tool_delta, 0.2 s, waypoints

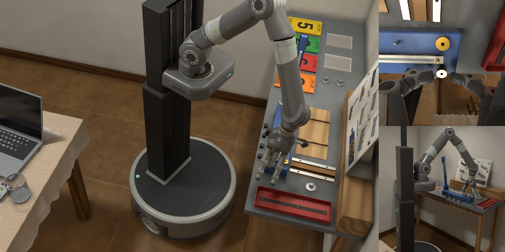R 356 1424 1136, -17 98 5, -29 0 -96, 28, tips 0 -27 158, 30 124 158, 0 24 160, -30 123 158. Base. Camera 1495, 2 74 67, 100 -2 0

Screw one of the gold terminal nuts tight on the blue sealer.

R501500510500500500493t500503500i500502499m500495500r500501499
